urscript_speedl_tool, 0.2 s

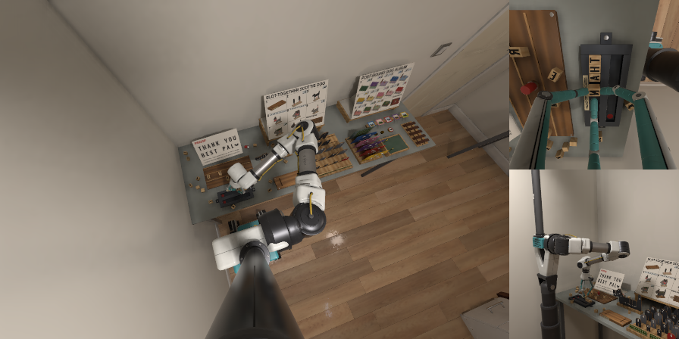R -121 1083 282, -12 99 -3, -21 -6 -98, 19, tips 0 -18 199, 16 10 200, -9 5 197. Base. Camera 1141, 0 93 36, 100 0 0

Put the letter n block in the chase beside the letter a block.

speedl(in_tool([0.004, 0.007, 0.044, 0.00, 0.00, 0.00]), a=5)
rq_move(250)
set_thumb([0.000, 0.000, 0.000])
set_index([0.000, 0.000, 0.000])
set_middle([0.000, 0.000, 0.000])
set_base([0.000, 0.000, 0.00])
